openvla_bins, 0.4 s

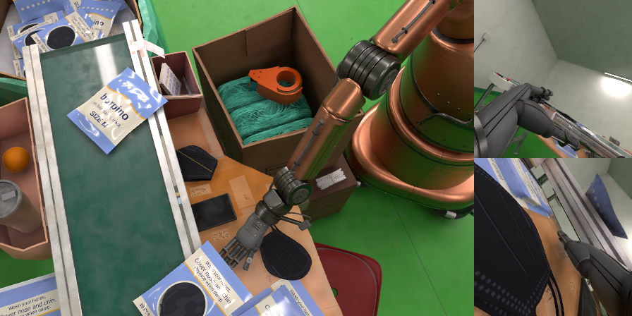R 13 224 1140, -30 51 80, -61 54 -57, 22, tips 47 87 62, 22 118 84, 3 126 89, -15 121 82. L 595 170 882, -98 -20 4, 17 -69 71, 81, tips 13 10 103, 18 -89 104, 3 -89 105, -11 -90 102. Camera 1731, 0 -41 -91

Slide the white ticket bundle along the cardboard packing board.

119 138 126 129 128 127 74 128 128 128 128 128 128 128 128 129 128 128 128 128 128 128 128 128 128 255 128 128 128 128 128 128 128 128 128 128 128 128
